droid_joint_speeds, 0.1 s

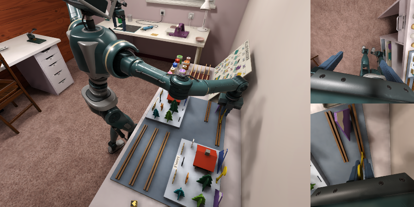R joints 78 83 -87 59 -86 81 -50, 371 -673 962, 0 0 -100, 43 -90 0, 12. L joints -18 129 42 119 131 -86 49, 338 244 1201, 0 0 -100, 0 -100 0, 110. Torso joints 450. Base. Camera -295 -812 1601, 49 51 -71, 73 -69 0

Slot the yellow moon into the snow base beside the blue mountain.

[0.00, 0.00, 0.00, 0.01, 0.00, 0.00, 0.01, 1.00, 0.00, -0.01, 0.00, 0.00, 0.00, 0.00, 0.00, 0.00, 0.000, 0.000, 0.000, 0.00]
